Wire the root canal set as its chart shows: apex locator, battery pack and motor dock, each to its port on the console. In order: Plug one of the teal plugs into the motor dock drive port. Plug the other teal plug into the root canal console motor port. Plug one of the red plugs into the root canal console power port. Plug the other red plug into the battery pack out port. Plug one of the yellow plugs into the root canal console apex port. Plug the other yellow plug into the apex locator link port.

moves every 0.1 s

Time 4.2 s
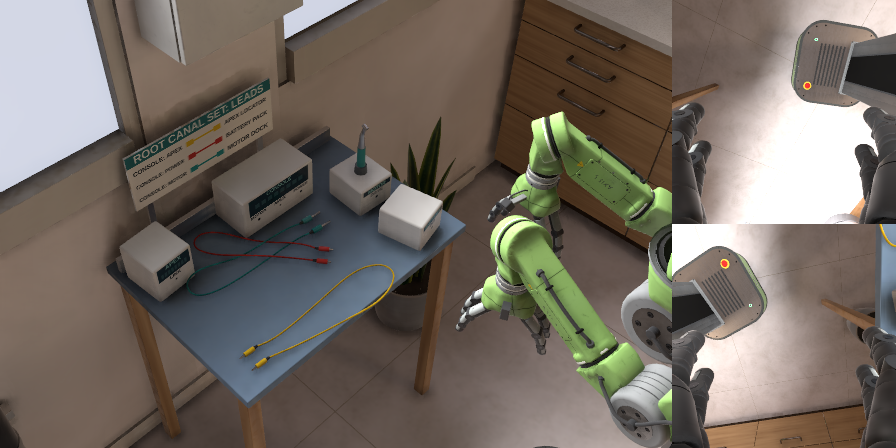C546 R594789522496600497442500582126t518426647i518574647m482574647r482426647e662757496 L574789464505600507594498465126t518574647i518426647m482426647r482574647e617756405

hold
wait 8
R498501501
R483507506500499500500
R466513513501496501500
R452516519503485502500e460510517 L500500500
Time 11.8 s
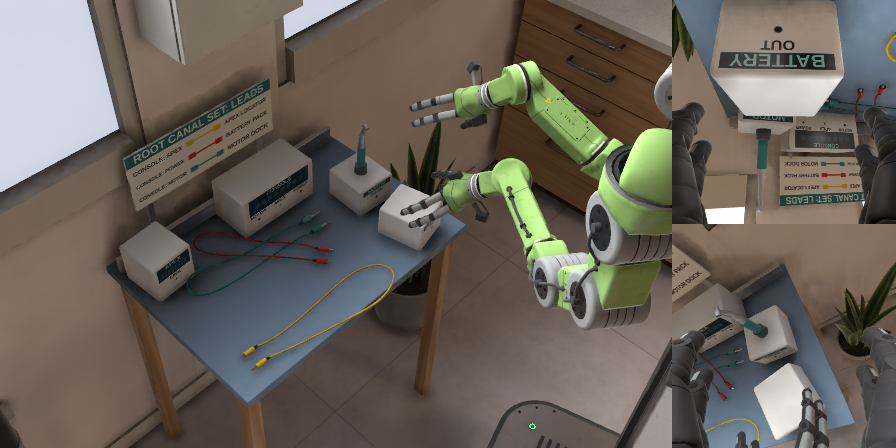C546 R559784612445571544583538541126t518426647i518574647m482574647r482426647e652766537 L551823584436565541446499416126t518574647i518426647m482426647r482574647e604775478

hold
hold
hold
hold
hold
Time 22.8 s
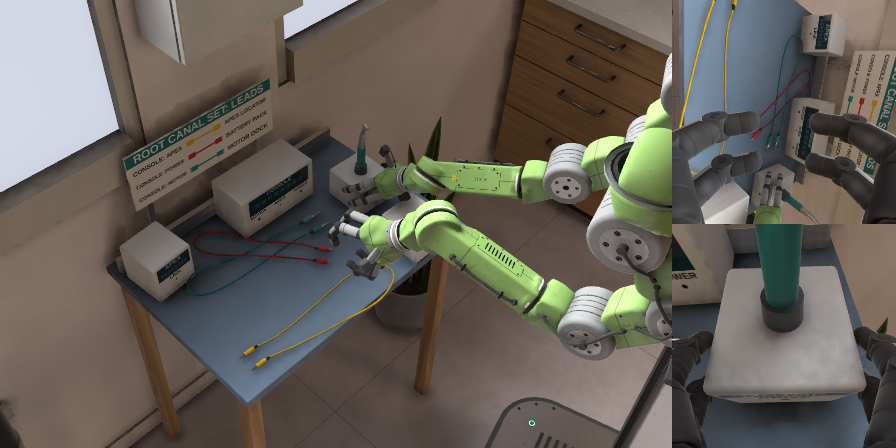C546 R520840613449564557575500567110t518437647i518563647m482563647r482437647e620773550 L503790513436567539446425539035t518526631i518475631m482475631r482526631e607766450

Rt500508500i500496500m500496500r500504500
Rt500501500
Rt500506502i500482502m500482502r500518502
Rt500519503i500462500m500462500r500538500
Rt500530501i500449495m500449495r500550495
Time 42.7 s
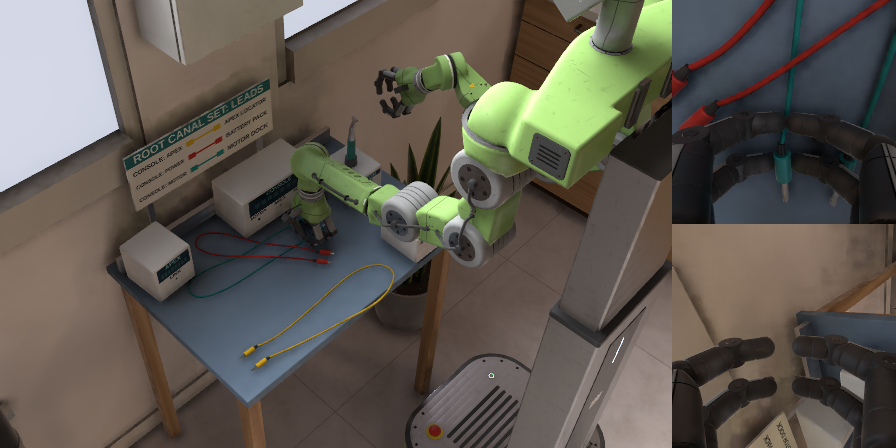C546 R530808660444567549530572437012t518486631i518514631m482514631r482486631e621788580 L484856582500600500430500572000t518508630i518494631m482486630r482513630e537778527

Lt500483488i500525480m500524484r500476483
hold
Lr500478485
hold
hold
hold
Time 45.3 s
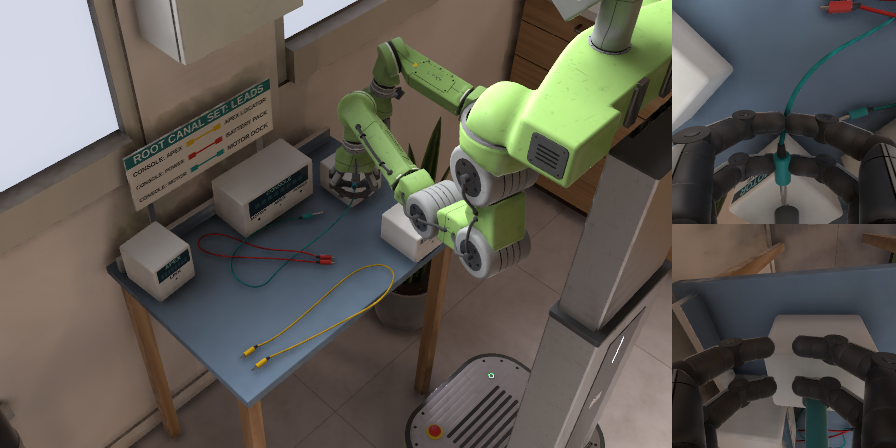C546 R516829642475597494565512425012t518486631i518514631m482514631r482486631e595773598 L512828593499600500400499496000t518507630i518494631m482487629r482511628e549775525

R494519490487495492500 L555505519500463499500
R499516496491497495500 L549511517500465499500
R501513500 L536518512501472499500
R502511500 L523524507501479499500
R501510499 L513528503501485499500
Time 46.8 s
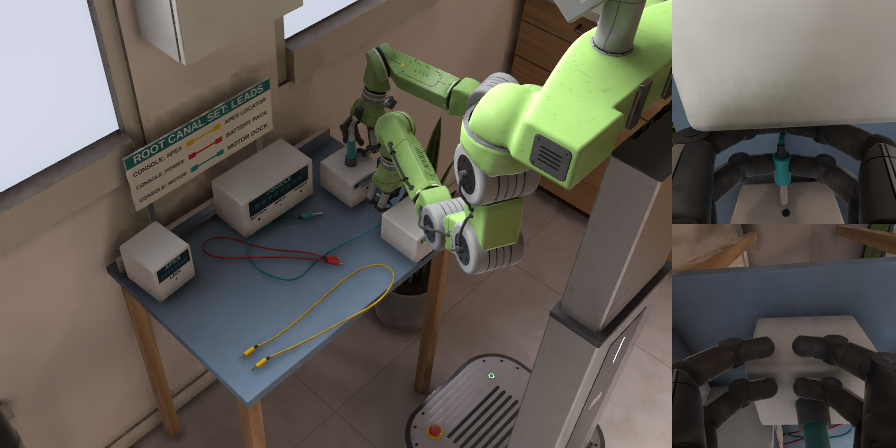C546 R514836641480596482568501426012t518486631i518514631m482515630r482487630e587768605 L532848600500600500422500437000t518507630i518494631m482487629r482511628e556786527

L498500500
hold
Rr500497504
hold
hold
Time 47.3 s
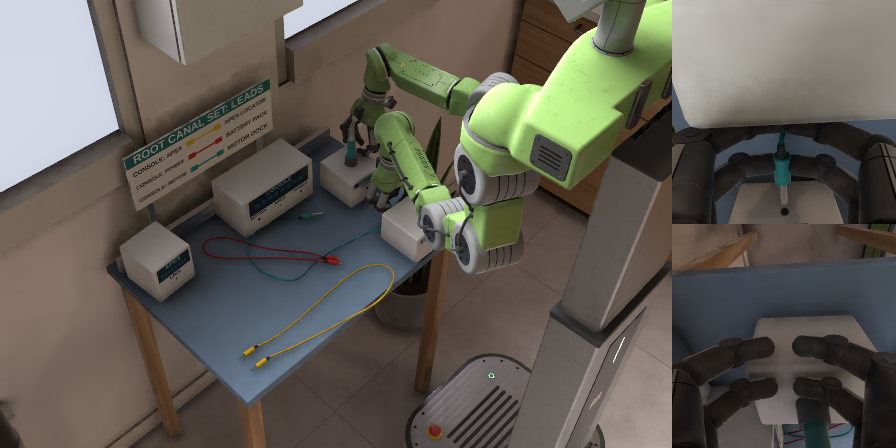C546 R514836641480596482568501427012t518486631i518514631m482515630r482487630e587768605 L532848600500600500422500437000t518507630i518494631m482487629r482511628e556786527

Rm500499504r500496504
hold
hold
Rm500499504
hold
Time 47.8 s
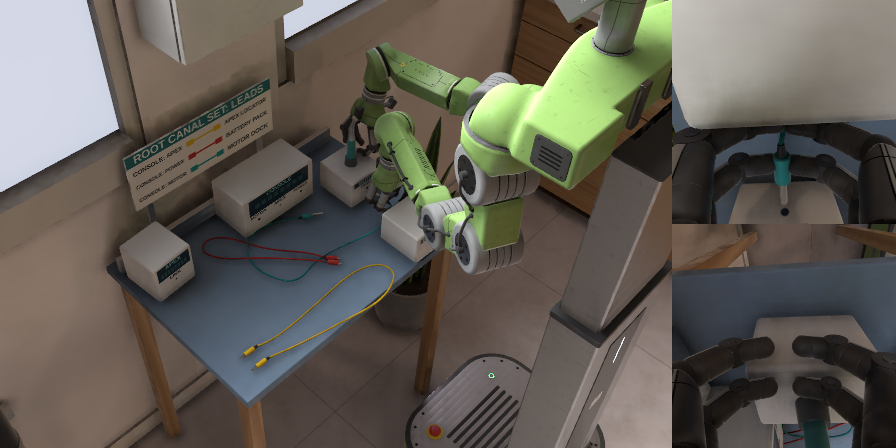C546 R515836641480596482568501427012t518486631i518514631m482514630r482487630e587768605 L532848600500600500422500437000t518507630i518494631m482487629r482511628e556786527

Rr500495504
hold
hold
hold
hold
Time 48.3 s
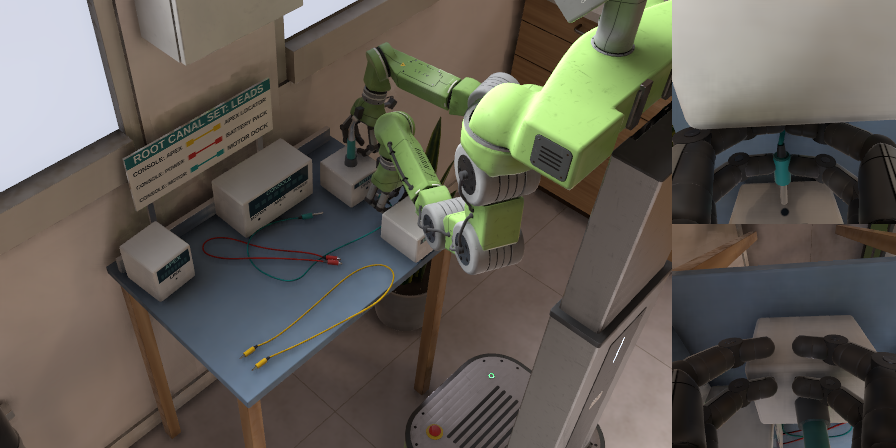C546 R515836640480596482568501427012t518486631i518514631m482514631r482486631e587768605 L532848600500600500422500437000t518507630i518494631m482487629r482511628e556786527

L497501503
L495502506
Rr500495503 L494501507
L494500506
Rm500500503 L494500506
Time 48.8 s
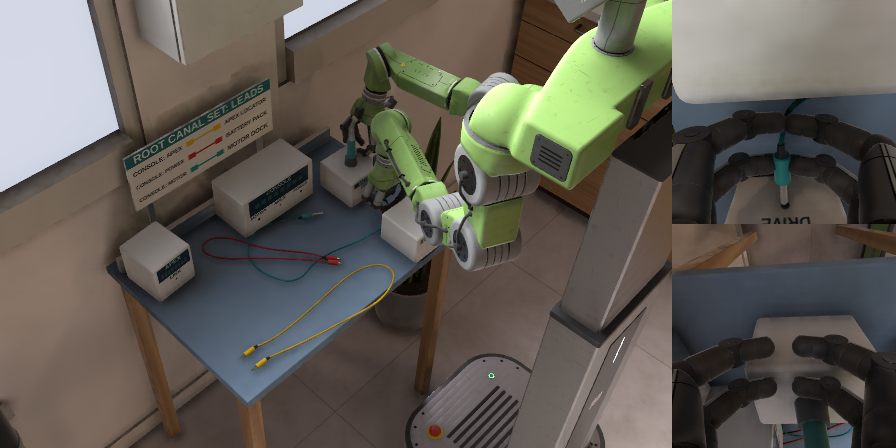C546 R515836640480596482568501427012t518486631i518514631m482514630r482486630e587768605 L530848602500600500422500437000t518507630i518494631m482487629r482511628e555785530

L494500505
L495500505
Rm500501504r500495504 L495500505
hold
L498500502
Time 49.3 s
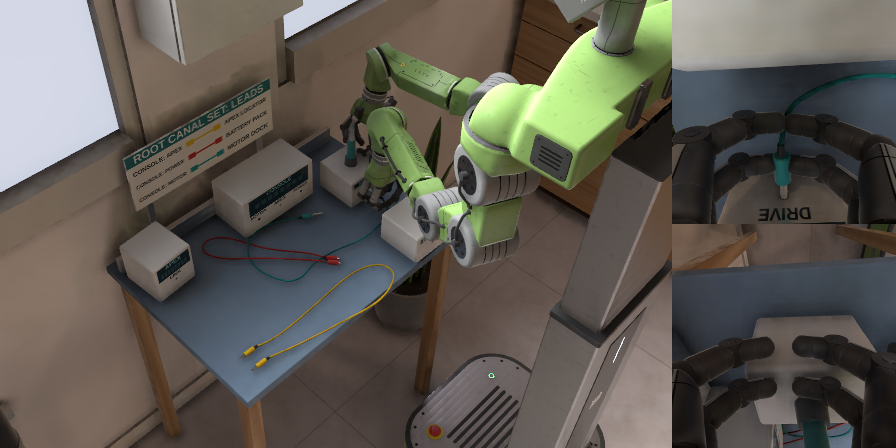C546 R515836640480596482568500427012t518486631i518514631m482514630r482486630e587768605 L528849604500600500422500437000t518507630i518494631m482487629r482511628e553784532

hold
hold
Rr500494504
Rm500502504
L497500503
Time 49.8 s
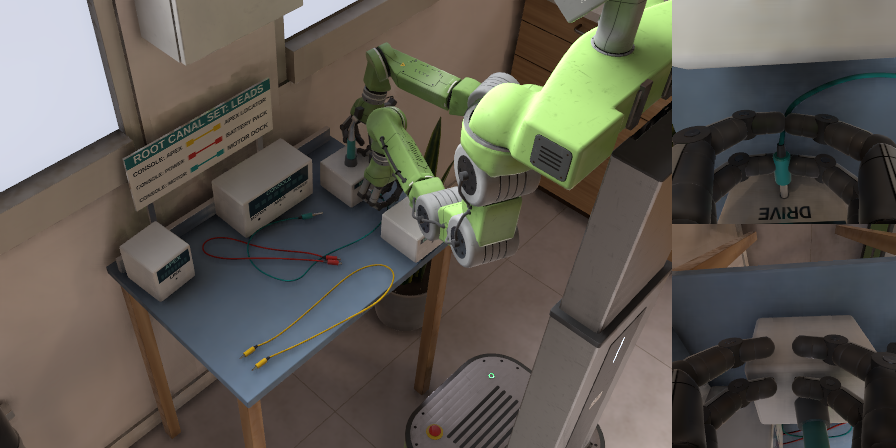C546 R515836640480596482568500427012t518486631i518514631m482514630r482486630e587768605 L528848605500600500422500437000t518507630i518494631m482487629r482511628e553784532

L495500505
L493500507
L493499508
L493500507
Rr500494505 L492499508m500524484
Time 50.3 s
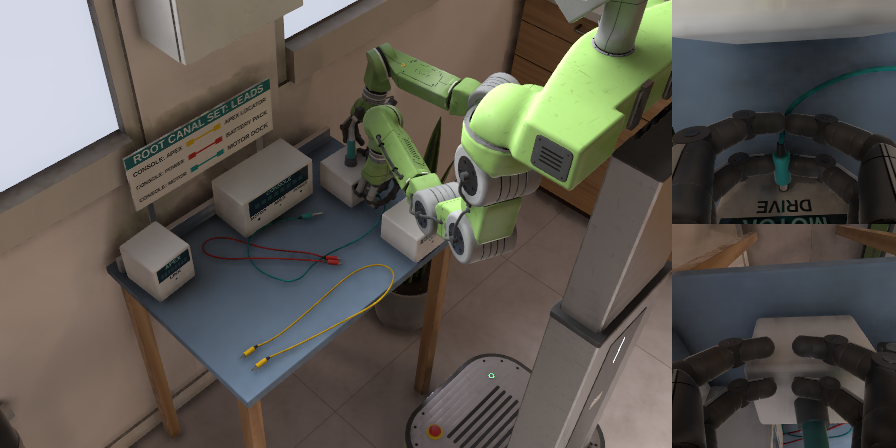C546 R515836640480596482568501427012t518486631i518514631m482513630r482486630e587768605 L526849607500600499422500437000t518507630i518494631m482487629r482510628e552784535

Rm500503504 L490499510r500478485
L490499511i500525480
hold
Rm500503504
Rm500504504 L495499505
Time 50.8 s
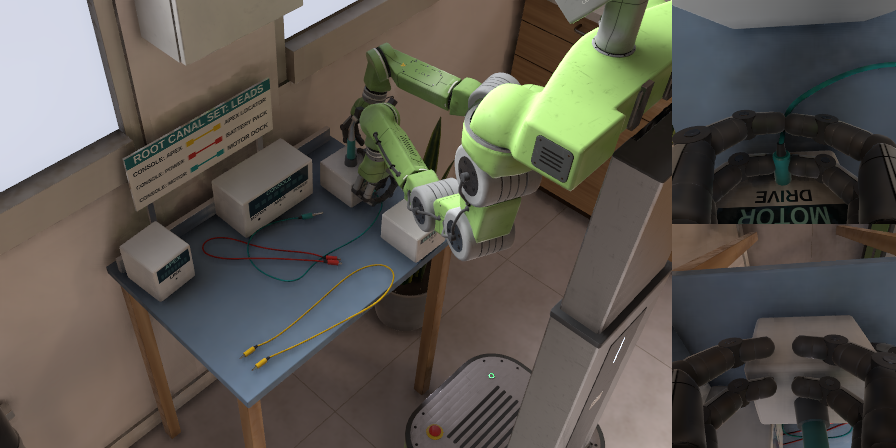C546 R515836640480596483568501426012t518486631i518514631m482513630r482486630e587768605 L524849608500600500422500437000t518507630i518494631m482487629r482510628e551783537

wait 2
L498499502
L500499499
L501499499
Lt501484488m500523485r500478486
Rm500503505 Lt501490492i500517487m500517490r500484491
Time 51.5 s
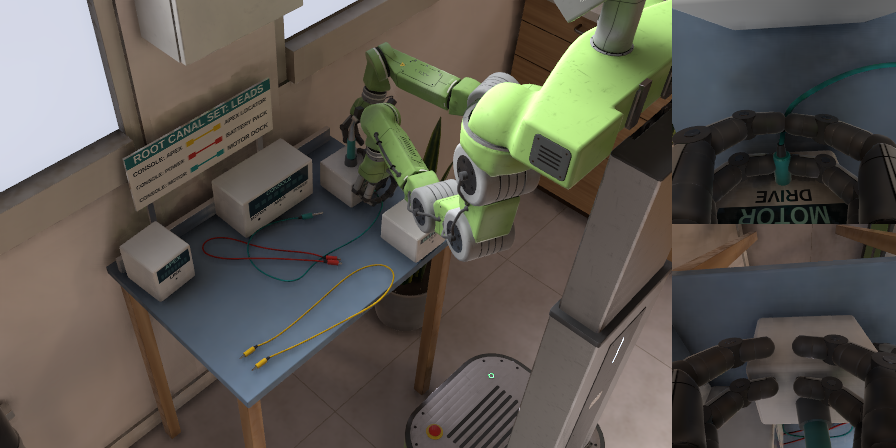C546 R514836641480596482568500427012t518486631i518514631m482515630r482487630e587768605 L524849608500600500422500437000t518507630i518494631m482487629r482511628e551783536

Rr500492505 Lt501503497i500500495m500504497r500498498
Lt500512500i500487499m500494500r500508501
R501509498r500492505 Lt500514502i500485501m500492501r500509502
R501503499 L501497498i500486502m500492501r500509502
R501496499r500492505 L503494496t500504501i500494501m500496501r500504501
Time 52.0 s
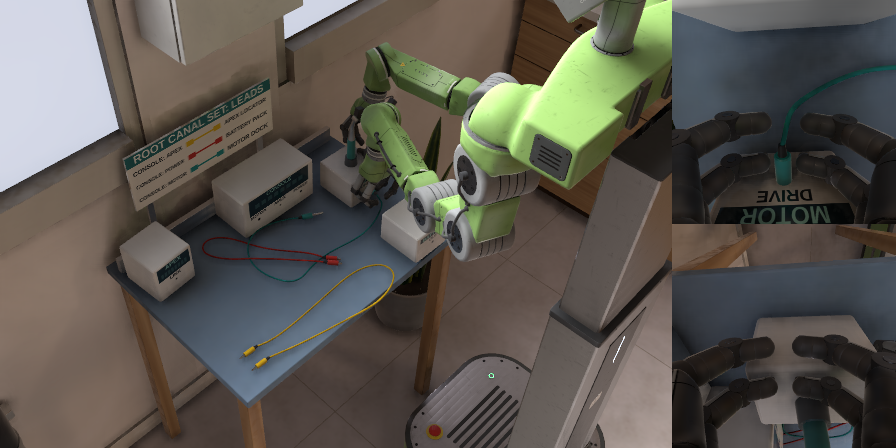C546 R515836641480596482568500427012t518486631i518514631m482514631r482486631e587768605 L525848608500600500422500437023t518520631i518481630m482480630r482519631e551783536

R501487499 L504488495t500500499i500499501m500499501
R501481498 L504482495t500500499i500499500r500501500
R501483498m500499498r500502498 L503469496500505500500t500506500i500494500m500494500r500506500
Rm500497496r500506496 L501458496500512500500t500512502i500488500m500489500r500512500
L496449491500521500500t500514507i500484508m500484508r500516508
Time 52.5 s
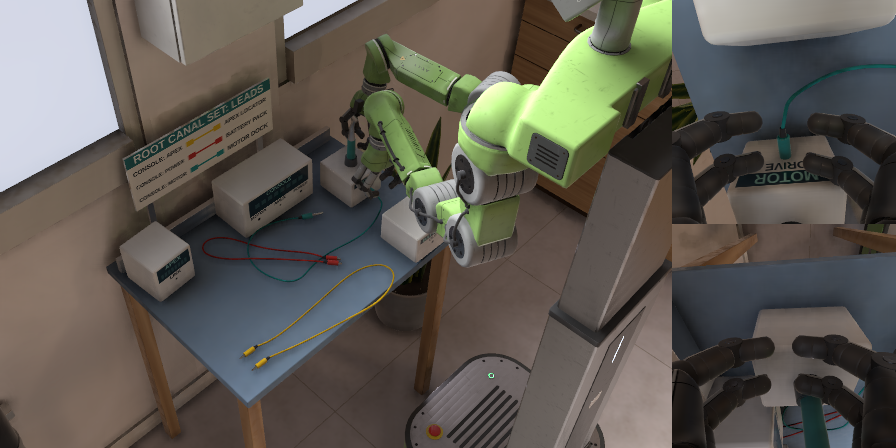C546 R515830640481597483568500426012t518486631i518514631m482515633r482482633e588767604 L526836606500600501418500443037t518527631i518474631m482474631r482526631e553780534

R503500498 L491447483499528500500t500514512i500483515m500482515r500518515
R515498491 L485459472499533500500t500513513i500489512m500489512r500511512
R528495482r500501499 L481475465499535500500i500493507m500492507r500507507
R532494479500499500500 L477489461499536500500i500497503
R528494482 L473495464499536500500m500498501
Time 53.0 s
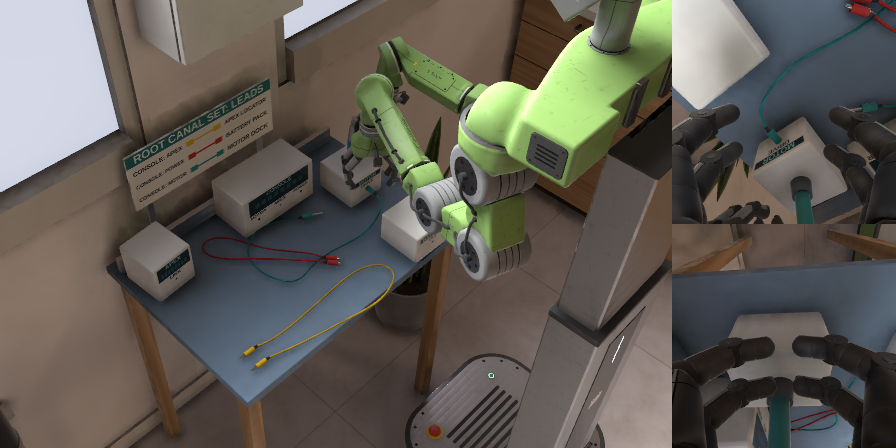C546 R523829635481597483568501427012t518486631i518514631m482514631r482486631e597772598 L518818593500600501400500496074t518544647i518455646m482455646r482545646e552772524

R516497490 L468500472498536500500
R506500496 L463501482498537500500t500501500
R500501500 L458501494499537500500
L455502502500536501500
L458508506500535501500
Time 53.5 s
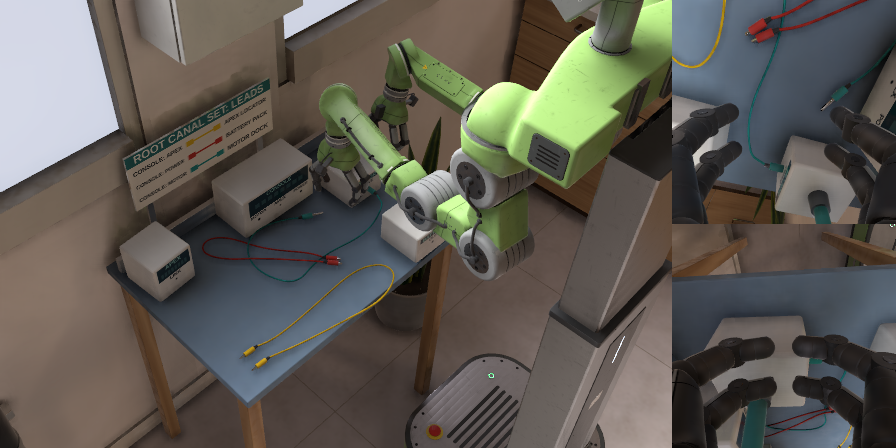C546 R527828633481597482568500427012t518486631i518514631m482514631r482486630e600773596 L498818586501600500418501558075t518545646i518454647m482454646r482545646e545767525

L464515506500533501500
L473522505501528501500
L482526504501522501500
L490530502501517501500
L495532501501514501500
